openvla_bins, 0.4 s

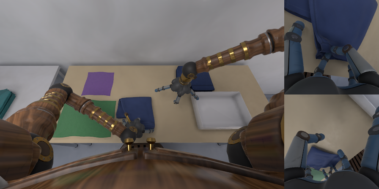R 246 7 833, 0 47 88, -22 86 -46, 70, tips 0 -45 179, 146 0 158, 0 45 179, -146 0 157. L -33 232 861, 13 7 99, 29 -96 3, 0, tips 0 9 176, 116 0 177, 0 -10 176, -116 0 177. Base. Camera 1706, 0 -47 -88

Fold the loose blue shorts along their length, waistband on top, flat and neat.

128 128 128 128 128 128 92 128 128 128 128 128 128 128 128 128 128 128 128 128 131 126 122 126 129 1 128 128 128 128 128 128 128 128 128 128 128 128 128 128 128
